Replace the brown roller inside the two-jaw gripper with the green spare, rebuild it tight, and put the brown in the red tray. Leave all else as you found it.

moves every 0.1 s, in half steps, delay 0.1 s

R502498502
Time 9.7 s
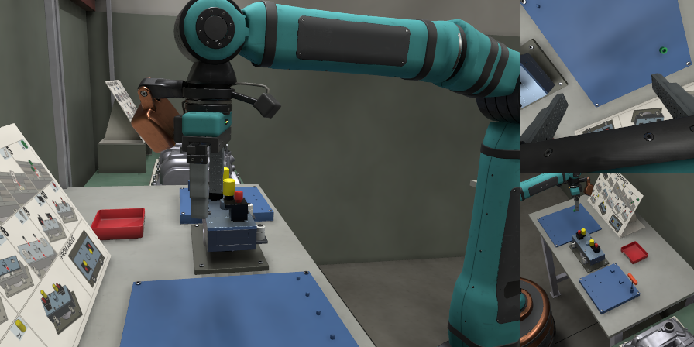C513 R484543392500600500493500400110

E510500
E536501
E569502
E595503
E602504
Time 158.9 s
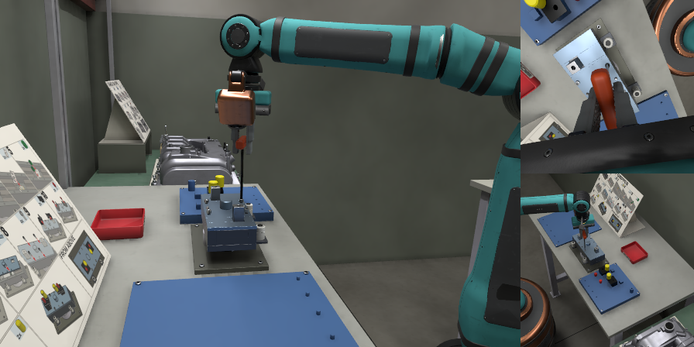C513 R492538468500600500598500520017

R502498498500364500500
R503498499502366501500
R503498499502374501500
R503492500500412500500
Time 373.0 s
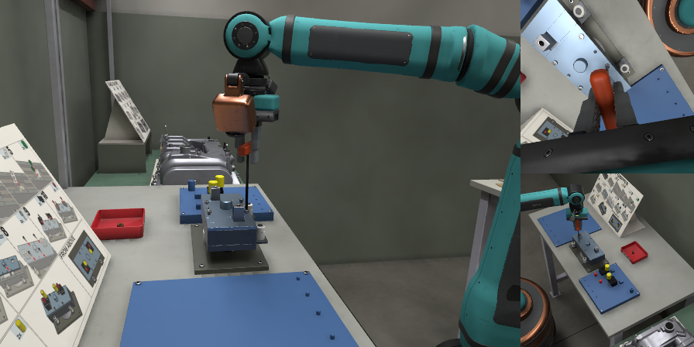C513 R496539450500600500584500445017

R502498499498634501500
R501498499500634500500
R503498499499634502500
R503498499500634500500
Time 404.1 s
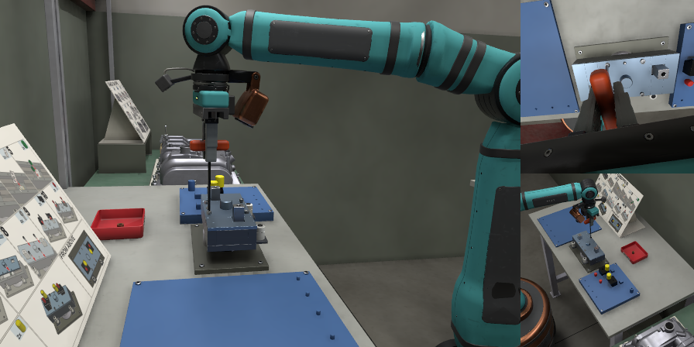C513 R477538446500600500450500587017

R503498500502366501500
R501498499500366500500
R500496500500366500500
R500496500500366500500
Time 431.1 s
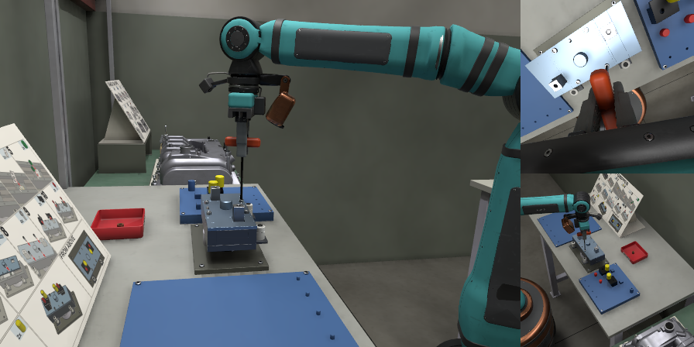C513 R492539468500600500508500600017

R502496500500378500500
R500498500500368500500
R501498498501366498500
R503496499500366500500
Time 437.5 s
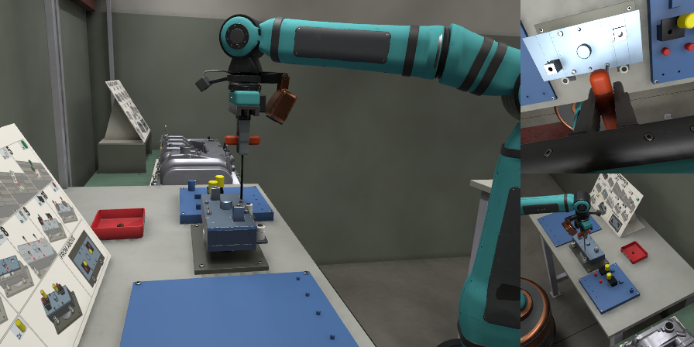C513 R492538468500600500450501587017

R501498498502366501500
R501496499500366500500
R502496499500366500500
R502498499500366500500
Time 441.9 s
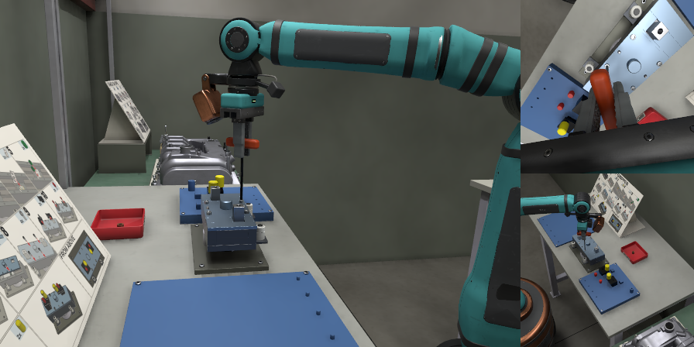C513 R492540468500600500441500419017

R500498500500632500500
R500498500500624500500
R502498501500586500500
R502498499501544502500
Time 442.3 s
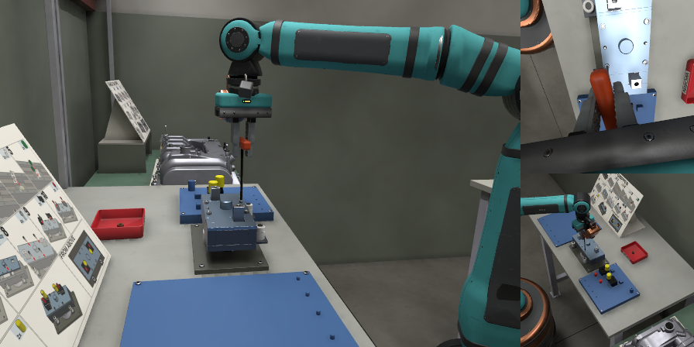C513 R492540468500600500401500485017

hold
hold
hold
hold
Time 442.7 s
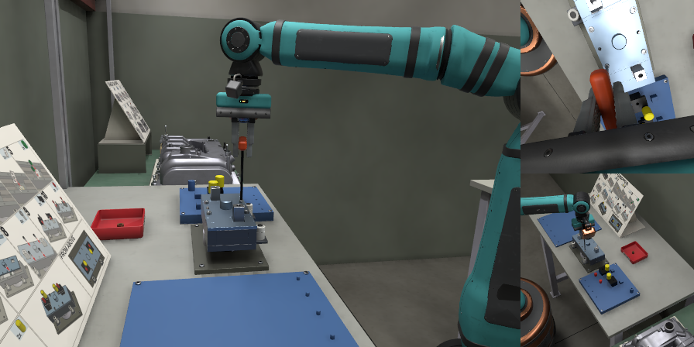C513 R492540468500600500400500496017

hold
R502498500500512500500
R502498500500526500500
R502498500500536500500
R502498500500536502500
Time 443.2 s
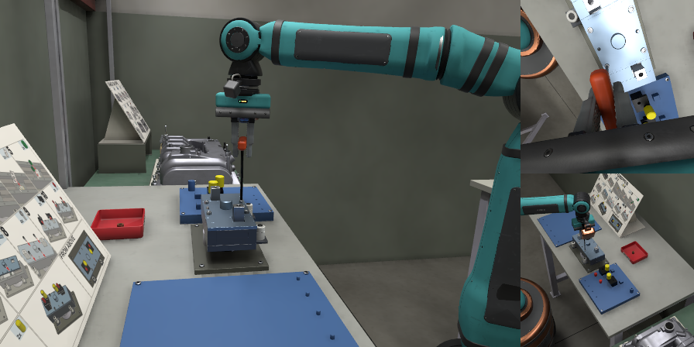C513 R492540468500600500400500505017

R502498500500536502500
R502498500500536500500
R502498500500538500500
R502498500500538500500
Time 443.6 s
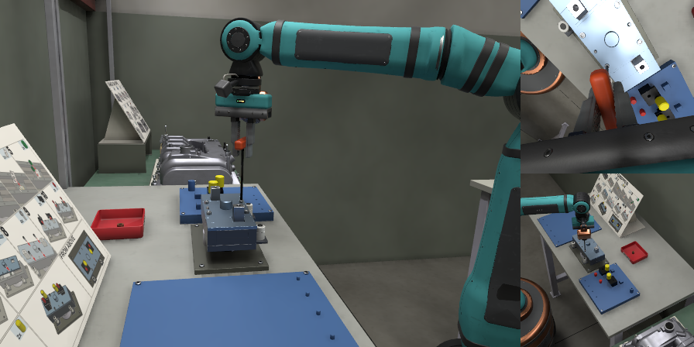C513 R492540468500600500405500530017

R502498499501538502500
R502498499500538500500
R502498499500538500500
R502498499500538500500
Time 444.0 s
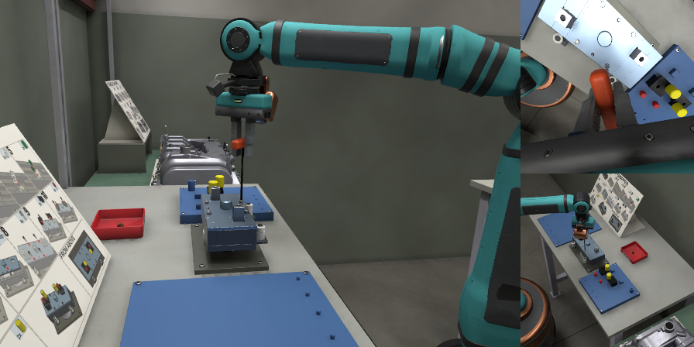C513 R492540468500600500413500549017

R502498499500538500500
R502498499500536500500
R502498499500530500500
R503498500500522500500
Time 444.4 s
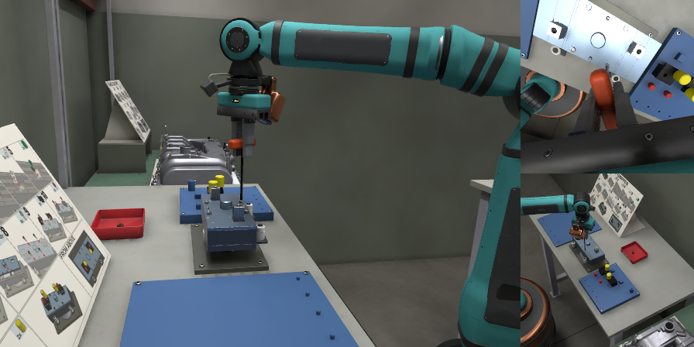C513 R492540468500600500425500566017

R503498500500518500500
R503498500500516500500
R501498499500514500500
R501498499500514500500
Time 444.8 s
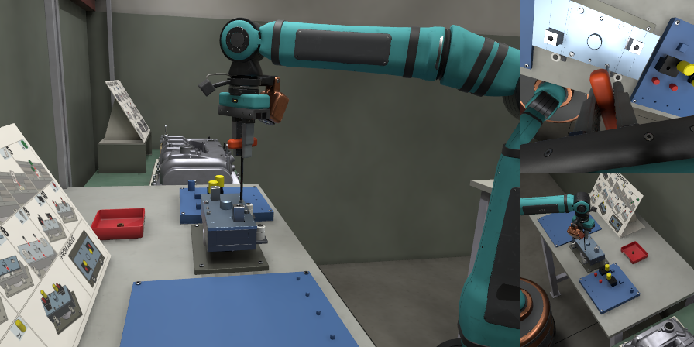C513 R492540468500600500432500573017

R501498499500514500500
R503498500499516501500
R501498498500498500500
hold
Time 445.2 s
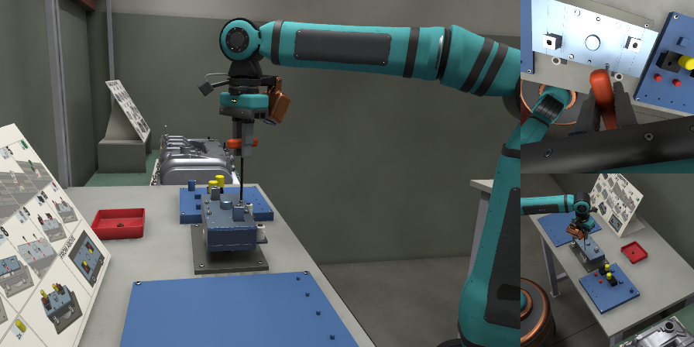C513 R492540468500600500437500578017

hold
R503498500
hold
hold
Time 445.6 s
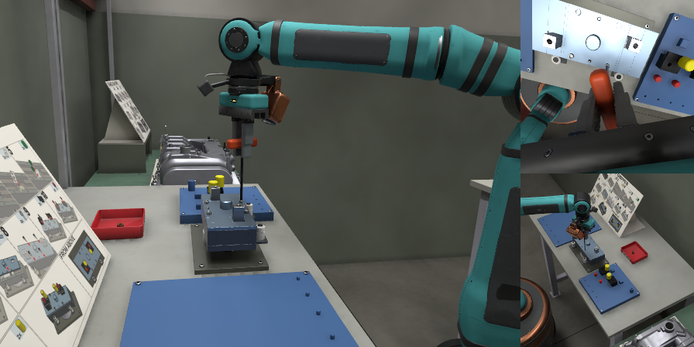C513 R492540468500600500435500576017

R501498498500490500500
R501496498500480500500
R501482501500478500500
R500466506500480500500
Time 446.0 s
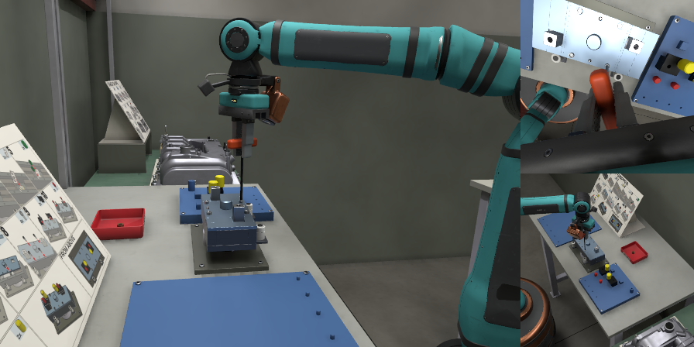C513 R492540468500600500429500571017

R491456523500464500500
R480456540501438501500
R469468560500410500500
R464480569500392500500
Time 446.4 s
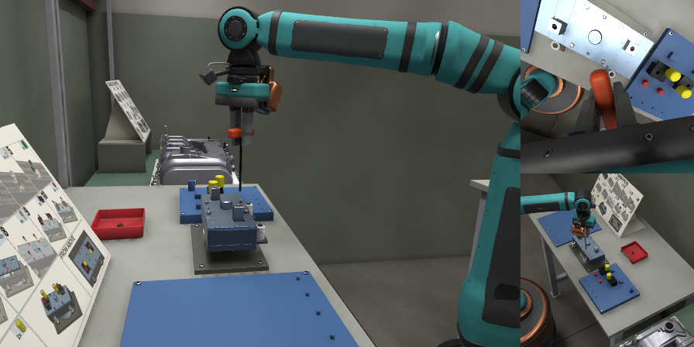C513 R489532474500600500410500543017

R462490573501384502500
R463494575501382502500
R462496576502380502500
R463496577502380500500
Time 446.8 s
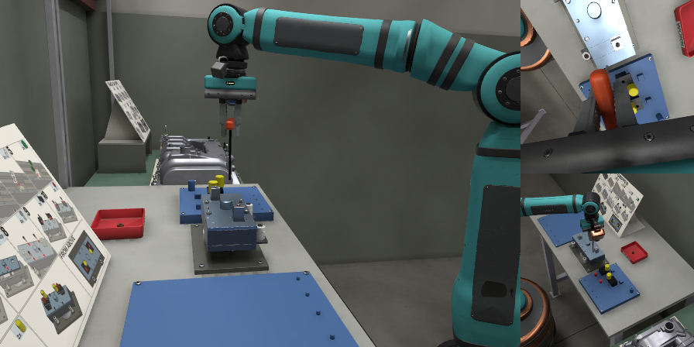C513 R483531485500600500402500482017

R462498576502380501500
R461498577500378500500
R461498578500376500500
R459500580501374501500
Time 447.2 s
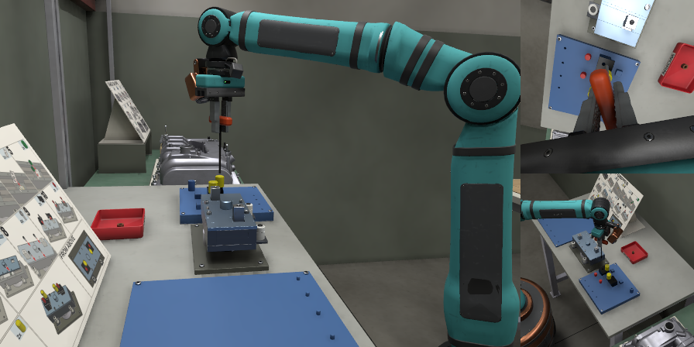C513 R476531499500600500440500420017

R459502579501374502500
R460506578501374502500
R459510577500376500500
R461514579502376500500
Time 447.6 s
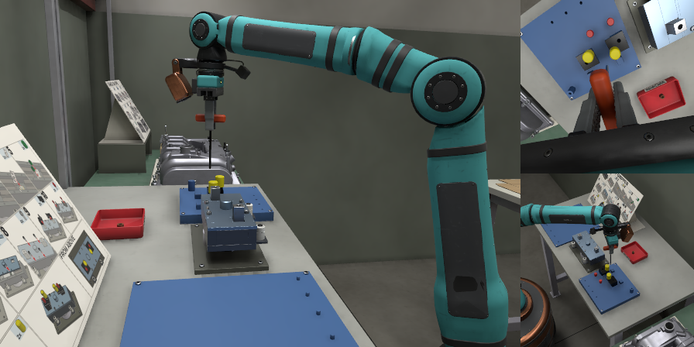C513 R468532514499600500514500401017

R459516577502376500500
R461516579502374501500
R461518577500374500500
R460520580501374499500
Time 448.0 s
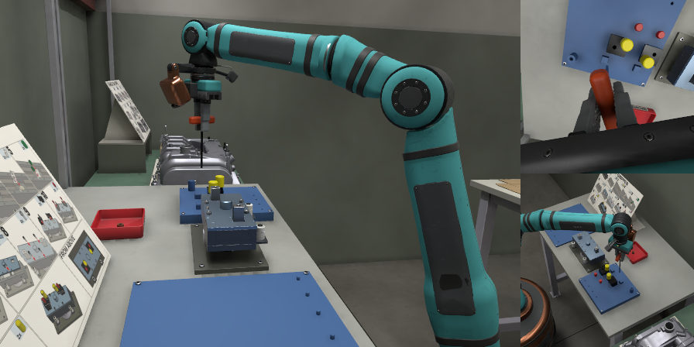C513 R460535528499600499579500438017

R460524578502374499500
R464528566503392501500
R475530549502420502500
R486520526502454500500
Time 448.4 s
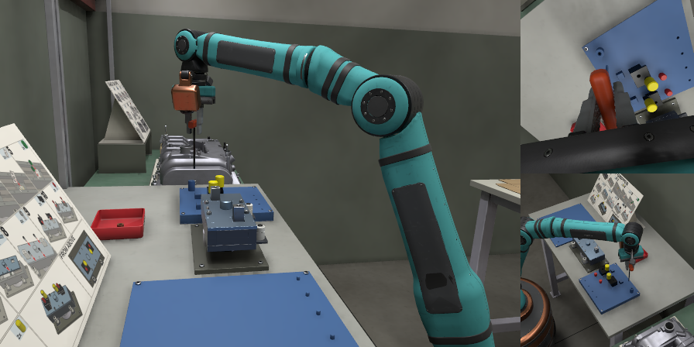C513 R453541541500600499600500505017

hold
R500500500500494500500
hold
hold
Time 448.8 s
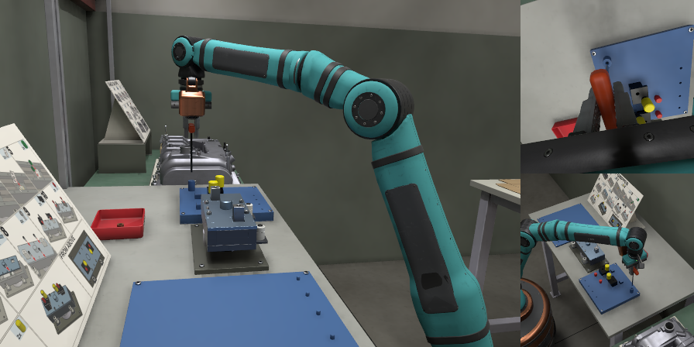C513 R452543544500600500598500519017

R503514496
R501530496
R501538496
R501534496
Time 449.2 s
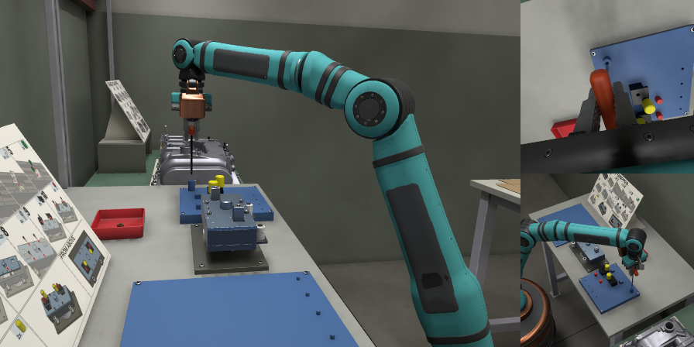C513 R452546544499600500598501519017

R503534496
R503538496
R500546498
R500550498
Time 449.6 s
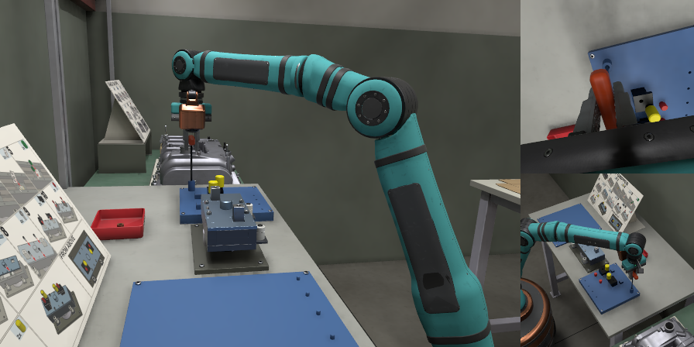C513 R452554543499600500598501519017

R502546498
R503534496
R503516496
hold
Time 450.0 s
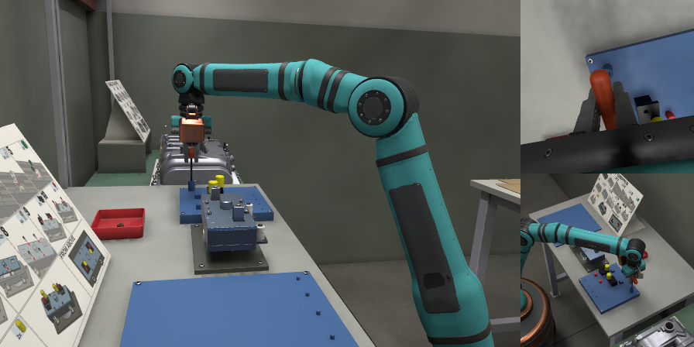C513 R452561543500600500598500519017

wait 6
R500496498500500500519
hold
hold
hold
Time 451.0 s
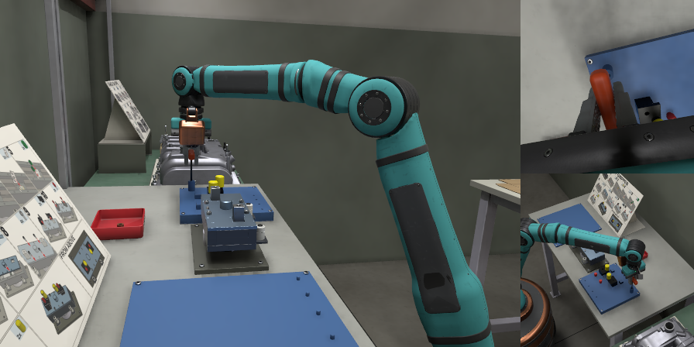C513 R452562543500600500598500519017

hold
hold
hold
hold
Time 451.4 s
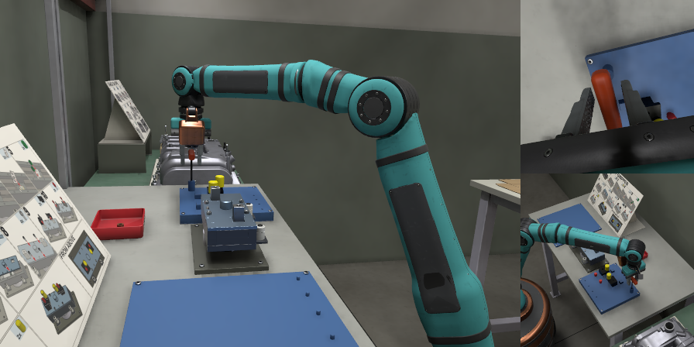C513 R452562543500600500598500519036

hold
hold
R503470496
R503442496
R505414495500502500500
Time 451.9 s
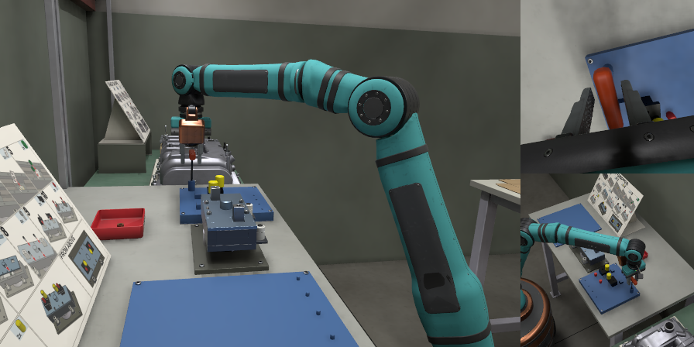C513 R452558543499600500598501519036

R508408489500510500500
R517422473500528500500
R528442454500546500526
R541468437500564500500
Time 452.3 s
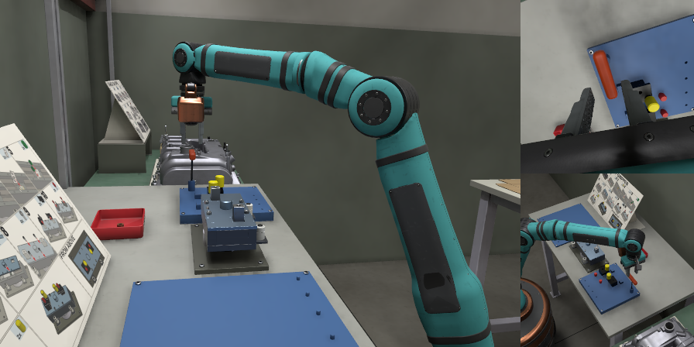C513 R455543538499600500600501501051

R546484428500576500500
R550498424500582500500
R550504422500584500500
R549514422500584500500
